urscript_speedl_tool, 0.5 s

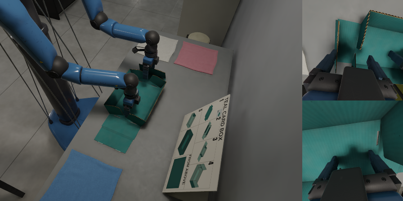R -49 919 625, 1 100 0, -34 0 -94, 93. L 41 845 840, -2 100 -4, -39 -4 -92, 94. Base. Camera 934, 5 80 60, 100 -6 0

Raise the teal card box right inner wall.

speedl(in_tool([0.000, 0.000, 0.000, 0.00, 0.00, 0.00]), a=5) # right
rq_move(1) # right
speedl(in_tool([0.000, 0.030, 0.015, 0.00, 0.00, 0.00]), a=5) # left
rq_move(2) # left
set_base([0.000, 0.000, 0.000])
